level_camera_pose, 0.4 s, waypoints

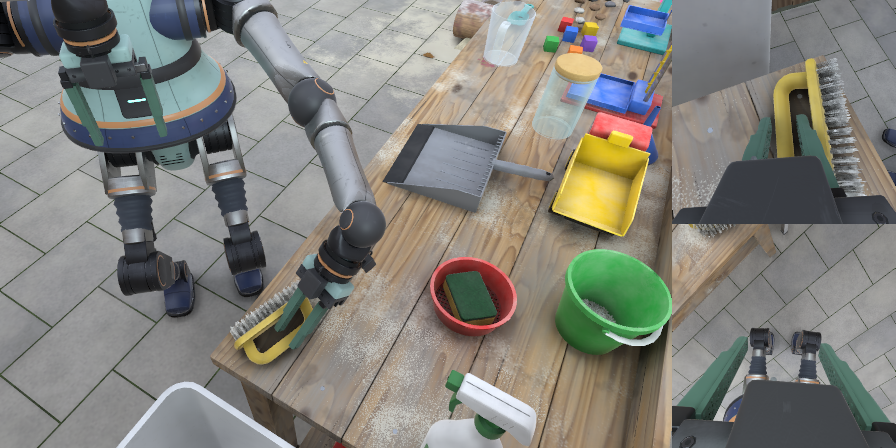R -303 432 560, 0 100 0, -97 0 -25, 80. L -70 692 371, -50 80 -34, -66 -9 75, 28. Camera 731, 1 75 66, 100 -1 0
R424608390500600500403500475080 L482673343450580466434491575028

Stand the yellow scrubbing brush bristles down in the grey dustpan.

R425608390500600500403500475080 L483673343452581467435492575028
